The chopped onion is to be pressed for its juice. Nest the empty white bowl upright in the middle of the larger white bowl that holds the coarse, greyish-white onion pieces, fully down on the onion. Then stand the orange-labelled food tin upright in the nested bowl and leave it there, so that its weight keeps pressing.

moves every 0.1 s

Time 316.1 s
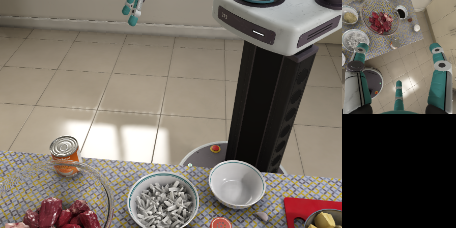C541 R469574415449578465439496580119t500431623i559534623m441534623e536494461

R499500501t500501500i499500500m501500500
R501504499499500501500t500512500i490494500m510494500
R503511495497500502500
R506521490495499503500t500511499i491495499m509495499
R509530484493499503500t500507499i491495499m509495499
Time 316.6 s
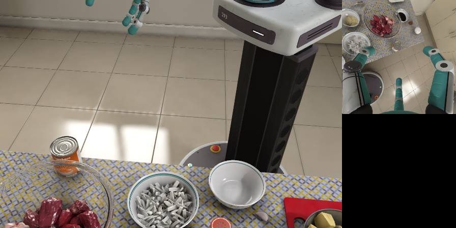C541 R471580411447575460439498579098t500444623i548528623m452528623e534495459

R513537480491498503500t500506500i490494500m510494500
R515541477490498503500t500505500i489494500m510494500
R517542477490497502500t500505500i489494500m511494500
R519542478490497501500t500506500i490494500m510494500
R522542480490497500500t500508500i490494500m510494500
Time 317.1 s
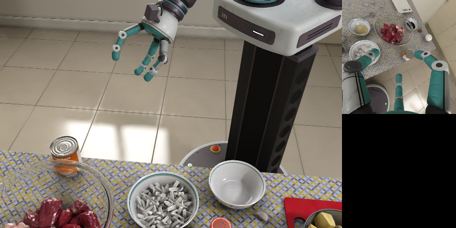C541 R480602400446565446436510576069t500453623i533519623m466519623e520507442

R524541481491497499500t500509500i490494500m510494500
R526540483492497498500t500509500i490494500m510494500
R528540486493497496500t500511500i489494500m511494500
R530540489493497495500t500512500i494496500m509495500
R531539491494496495500t500512500i495497500m505497500
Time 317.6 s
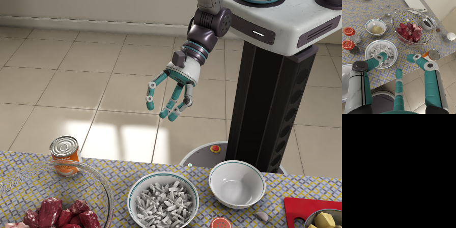C541 R494624392453560435433524570038t500469623i521512623m480511623e513531420

R533538494496496494500t500512500i497498500m503498500
R535537496497496493500t500504499i493496498m507496498
R536537499498495493500t500512495i481489490m519489490
R536536502499495493500t500505499i494497498m506497498
R534534504500495493500t500512496i489494494m510494494
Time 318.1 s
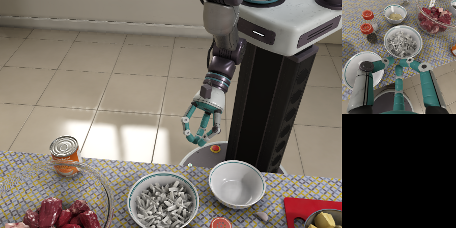C541 R511642390465562430431533564009t500482620i507504618m493504618e519555407

R531532505500495494500t500497503i510506505m489506505
R524526505500496496500
R515520504500497497500t500494503
R508512503
hold
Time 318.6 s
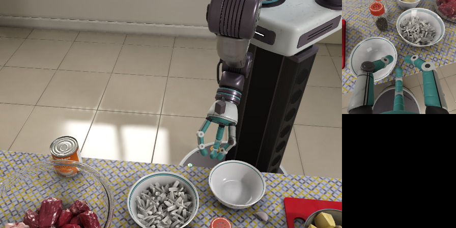C541 R523655392473564428430538560026t500480623i517510623m483510623e526570404

R500500501
hold
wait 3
R498499502
hold
hold
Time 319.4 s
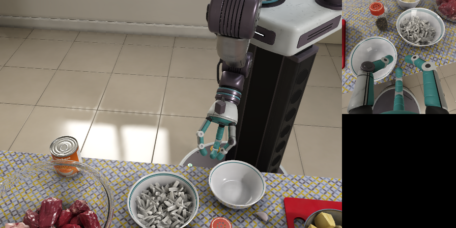C541 R522655392473564428430538560027t500480623i517510623m483510623e526570404

R499501501
R500505500
R501509500500499500500
R502515499
R503519498500498500500
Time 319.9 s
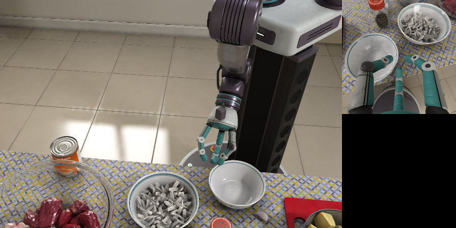C541 R523660391474564428429538559027t500480623i517510623m483510623e527574404

R503518498
R502515499500499500500
R502513499500499500500
R502510499
R501505500
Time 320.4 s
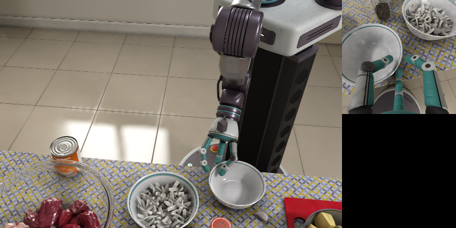C541 R525667390475564427428538558027t500480623i517510623m483510623e529581404

hold
R499500501
hold
Rt500505500i496498500m504498500
hold
Rt500505500i496498500m504497500
Rt500505500i496497500m504497500
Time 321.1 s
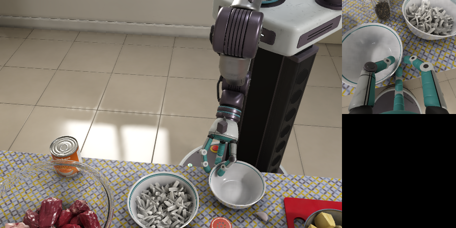C541 R525667390475564427428538558019t500484623i514508623m486508623e529581404

Rt500505500i496497500m504497500
Rt500505500i496497500m505497500
Rt500505500i495497500m505497500
Rt500499500i495497500m505497500
Rt500499500i495497500m505497500
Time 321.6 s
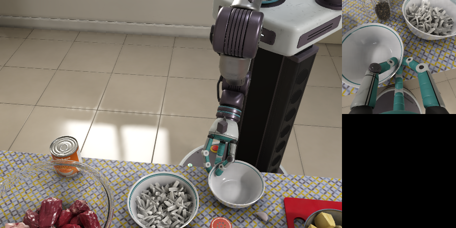C541 R525667390475564427428538558006t500490624i508505624m492505624e529581404

Ri495497500m505497500
Rt500506497i493496496m507496496
R500499501500500500500t500518490i481489484m520489484
Rt500527481i471483469m529483468
Rt500528479i470482465m531482464
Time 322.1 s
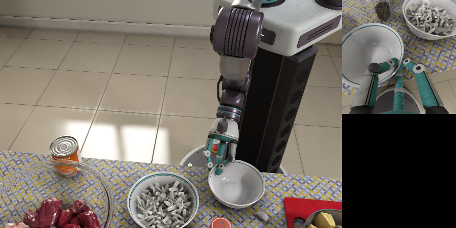C541 R525667390475564427428538558000t500491622i504502622m496502622e529581404

R498499501
R497493499
R496484496
R492474494500502500500
R486467493500503500500
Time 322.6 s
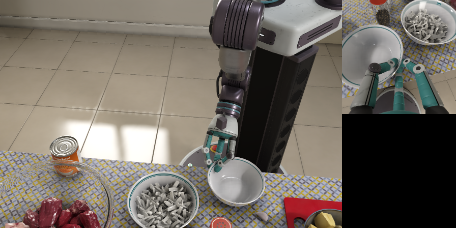C541 R523661388475564428428538559000t500492622i503502621m496502622e528574403

R478464492500505500500i471483467
R471465492500507500500
R464471493499509500500
R459478493499510500500
R456486493500510500500
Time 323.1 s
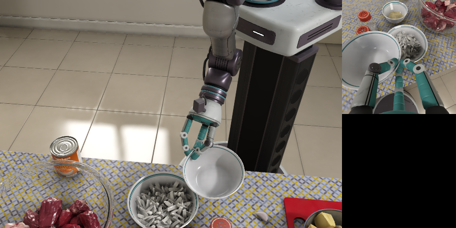C541 R507645383465564432437538568000t500492622i503502621m496502622e519554408

R454494493500510500500
R457502494500509500500
R463508495499508500500
R475511497499505500500
R486512499
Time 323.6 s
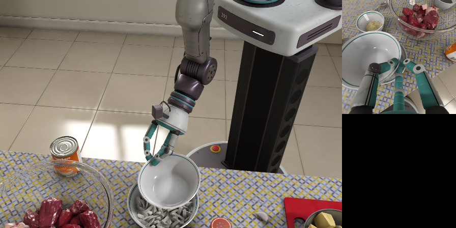C541 R487647379456564437447538576000t500492622i503502621m496502622e510553413

R495507501500501500500
R499502502
R500499502
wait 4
R501499501
hold
hold
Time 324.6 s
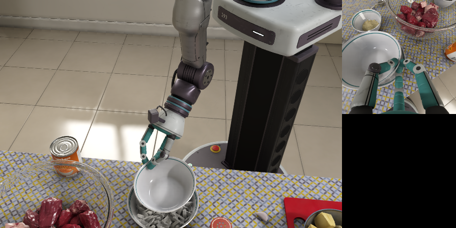C541 R486649379455564438448538577000t500492622i503502621m496502622e510555413

hold
R500500501497500502500
R499503500495500504500
R498508500493499506500
R498511499492499507500
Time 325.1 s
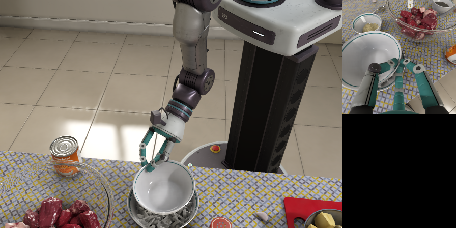C541 R485652379452557433445539573000t500492622i503502621m496502622e509560413

R499512500494499505500
R500511501
R500509502
R500507502
R500504501
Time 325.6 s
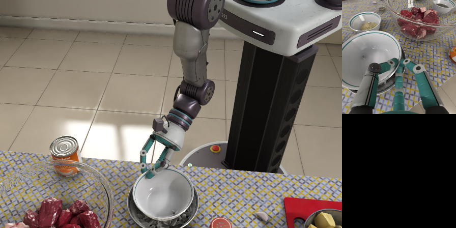C541 R485657379450553431443540572000t500492622i503502621m496502622e509570413

R500501501
hold
hold
hold
hold
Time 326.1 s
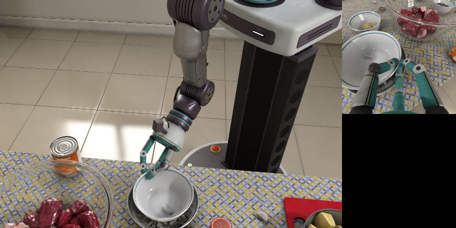C541 R485657378450553431443540572000t500492622i503502621m496502622e509570413

hold
hold
hold
hold
hold
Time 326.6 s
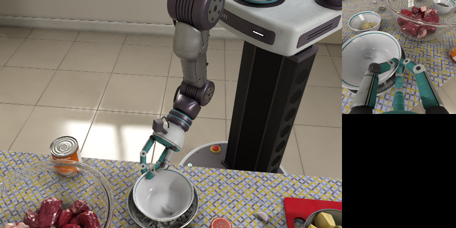C541 R485657378450553431443540572000t500492622i503502621m496502622e509570413

R500500502500500500500t500517489i480488483m521488482
Rt500503499i496498498m504498498
R500501501t500498500i501501500m499501500
Rt500496500i503502500m497502500
Rt500494500i507504500m493504500
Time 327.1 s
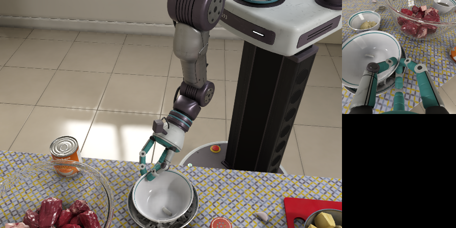C541 R485658378450553431443540572003t500488623i505503622m494504623e509570413

R500498502t500493500i507504500m493504500
R499496502t500496500i507504501m492505501
R499494503t500499500m492505501
R498490504t500501500m492505502
R498487504500501500500
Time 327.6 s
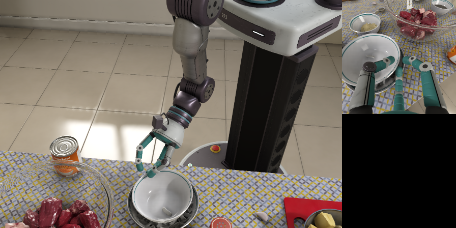C541 R484655379450553432443540572019t500483623i513508623m485509623e509568413

R497485505m499500501
R497483505499501500500m502499500
R497486505499501500500
R498490504
hold
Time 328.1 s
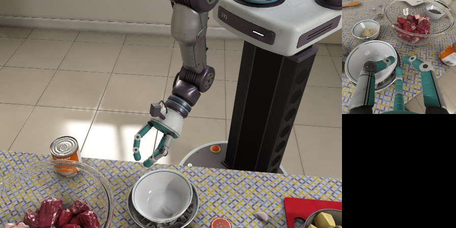C541 R483648381449553432445540573019t500484623i513508623m486508623e508561414

R499498502500500500500
hold
hold
hold
hold
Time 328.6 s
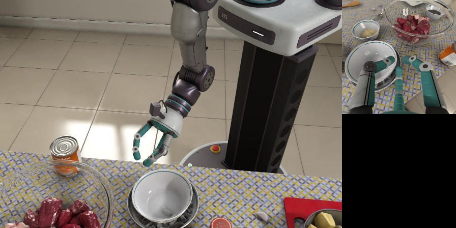C541 R483648381449553432445540573019t500484623i513508623m486508623e508561414

hold
hold
hold
hold
hold
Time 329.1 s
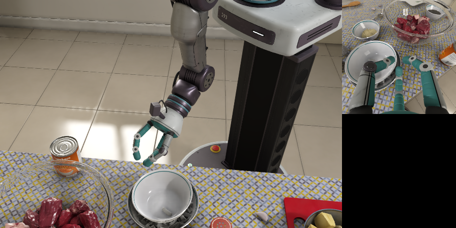C541 R483648381449553432445540573019t500484623i513508623m486508623e508561414

hold
hold
hold
hold
hold
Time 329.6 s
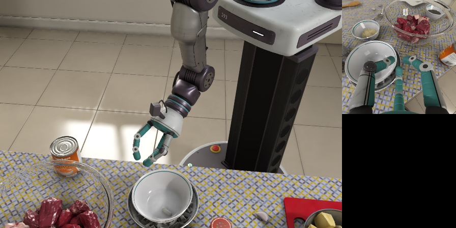C541 R483648381449553432445540573019t500484623i513508623m486508623e508561414

hold
hold
hold
hold
hold
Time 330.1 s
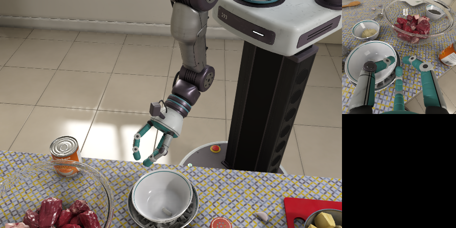C541 R483648381449553432445540573019t500484623i513508623m486508623e508561414

R495492504501500501500t500490500i509505500m491505500
R490484507503500503500t500478500i520511500m481511500
R483480512506499507500t500468500i529517500m472516500
R476480517509498510500t500464500i534519500m467519500
R472483520511498512500t500474500
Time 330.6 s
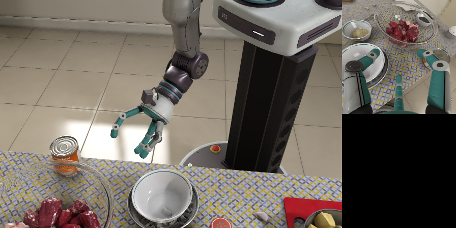C541 R477641385444554436441528575078t500453624i539523624m461523625e504553418

R471487520513497513500
R470491520514496513500
R470494519514496513500
R469497518514496512500
R469499518514496512500
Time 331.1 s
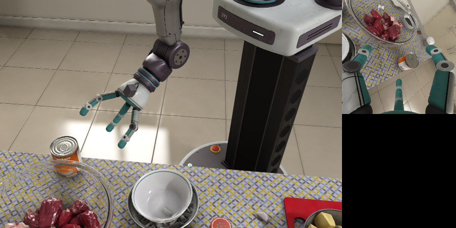C541 R461637394436555446433494574110t500438623i553531623m447531624e498548426

R468501517515496511500
R468504517515496511500
R468507515514496510500
R469509512513496508500
R475511507510497506500
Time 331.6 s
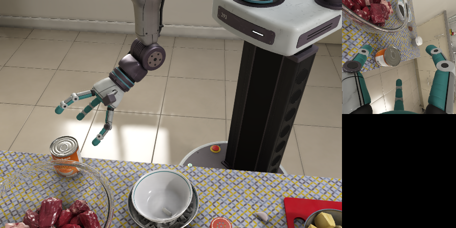C541 R443640402430555455431462561110t500438623i553531623m447531624e492551433

R482511503505498504500
R491507502
R497502502501500500500
R500499501
hold
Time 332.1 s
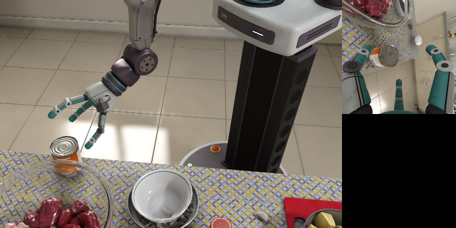C541 R439643402429556456431458559110t500438623i553531623m447531624e490555434

hold
hold
hold
R501499501
hold
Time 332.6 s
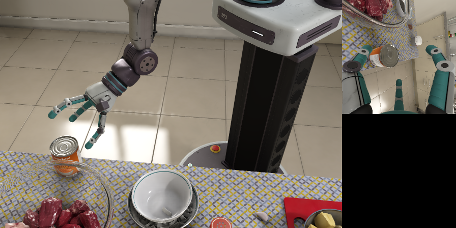C541 R439643402429555456431458559110t500438623i553531623m447531624e490555434

hold
hold
hold
hold
hold
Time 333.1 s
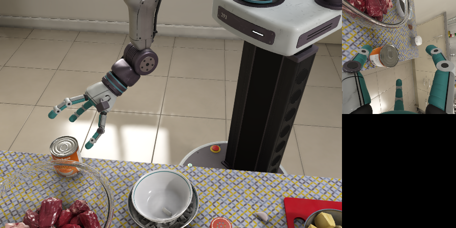C541 R439643402429555456431458559110t500438623i553531623m447531624e490555434

hold
hold
hold
R497503500
R494508498
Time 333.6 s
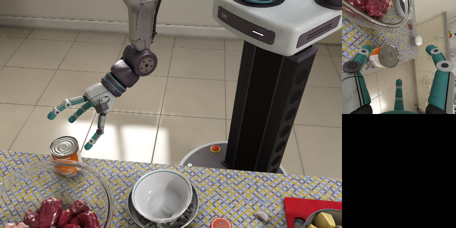C541 R439643402429555456431458559110t500438623i553531623m447531624e490556434

R490515496
R487519494
R486520493
R488518494
R491514496
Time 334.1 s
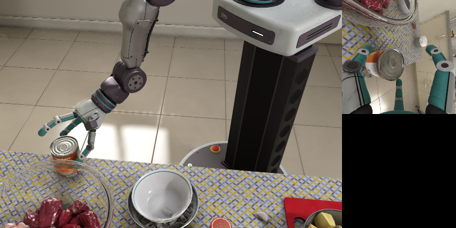C541 R432654398429556456431458559110t500438623i553531623m447531624e489567434

R494509497
R497505499
hold
hold
hold
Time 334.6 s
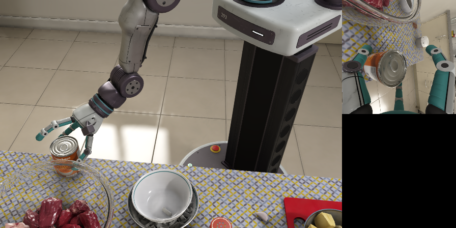C541 R431656397429555456431458559110t500438623i553531623m447531624e490571434

hold
hold
hold
hold
Rt500501500m501500500
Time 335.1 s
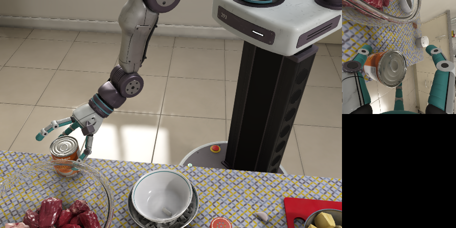C541 R431656397429555456431458559110t500438623i553531623m447531624e490571434

Rt500510500m511493501
Rm520489503
Rt500509500m520489502
Rt500507499m518489499
Rm513493498
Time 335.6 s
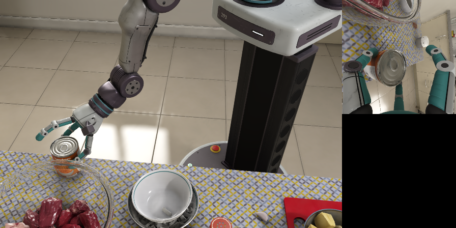C541 R431656397429556456431458559087t500449623i553531623m466520625e490571434

Rt500504499m515491497
Rt500508499m519489496
Rt500513499m518489495
Rt500518499m518489495
Rt500522499m518489495
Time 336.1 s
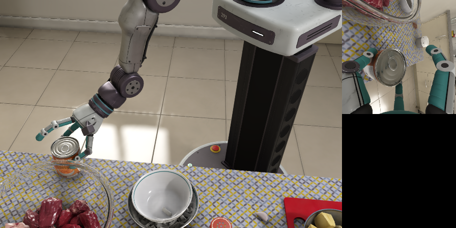C541 R431656397429555456431458559085t500449622i553531623m470517625e490571434

Rt500525499
Rt500526499
hold
hold
hold
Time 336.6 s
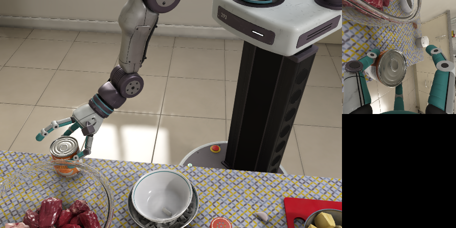C541 R431656397429555456431458559085t500453623i553531623m466520626e490571434

hold
hold
hold
hold
hold
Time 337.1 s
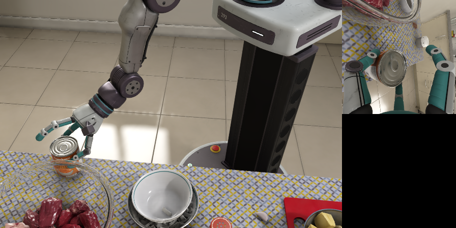C541 R431656397429555456431458559085t500453624i553531623m466520626e490571434

R504491501
R509483500499499500500
R518476498499498500500
R529472496500496500500
R537471493500494500500
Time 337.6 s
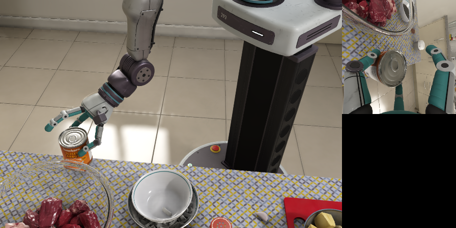C541 R438647396431555454429458557085t500454624i553531623m465520626e491560432

R541473489500493500500
R543476486500492500500
R544478483500491500500
R544479480500490500500
R543481478500489500500
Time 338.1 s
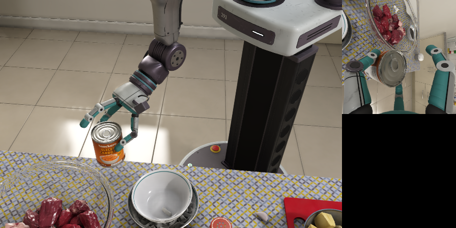C541 R462634387440555443420458544085t500454624i553531623m465520626e500546425

R543483476500489500500
R542485474500488500500
R541488471499488500500
R540491469499488500500
R537496468500488500500
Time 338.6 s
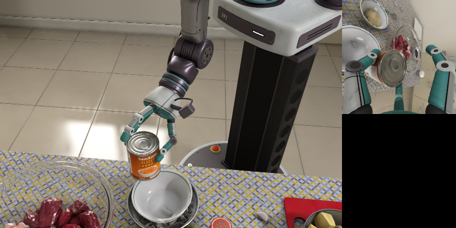C541 R482628373451555432414458528085t500454624i553531623m465520626e512539416

R531501471500490500500
R521508480500493500500
R512510489
R505507496
R502501500500499500500
